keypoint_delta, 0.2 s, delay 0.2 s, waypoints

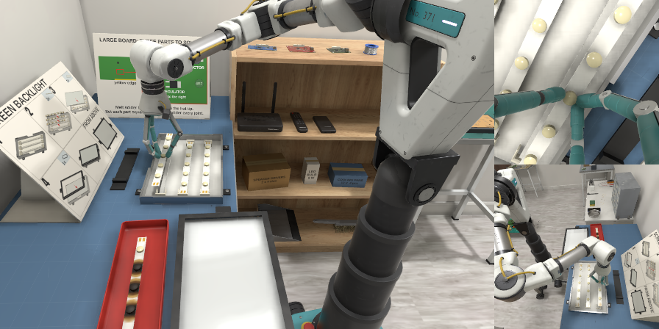R -233 566 862, -1 100 1, -100 -1 -6, 9, tips 0 -21 199, 4 4 199, -5 4 199. Base. Camera 618, 3 56 82, 100 -5 0

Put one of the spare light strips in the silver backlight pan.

R510509501495500499504500499t500511497i488491494m513492494 B500500500
